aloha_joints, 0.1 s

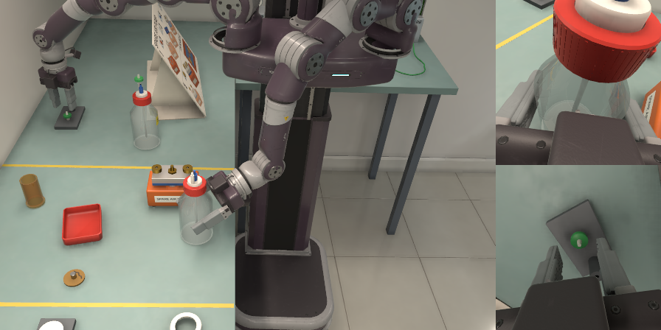R joints 105 84 11 34 0 51 -91, -79 -716 71, 0 1 -100, -25 -97 -1, 44. L joints -51 80 27 66 -11 -61 2, 386 -282 71, 43 -82 -38, -88 -47 1, 84. Torso joints 910. Base. Camera 1201 -173 888, -78 2 -63, -1 100 4
[-0.896, 1.393, 0.477, 1.144, -0.198, -1.059, 0.034, 0.89, 1.830, 1.463, 0.200, 0.594, 0.000, 0.891, -1.581, 0.47, 0.910, 0.000, 0.000, 0.000]

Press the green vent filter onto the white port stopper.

[-0.897, 1.391, 0.478, 1.146, -0.197, -1.060, 0.033, 0.78, 1.828, 1.519, 0.179, 0.557, -0.009, 0.887, -1.573, 0.47, 0.910, 0.000, 0.000, 0.000]
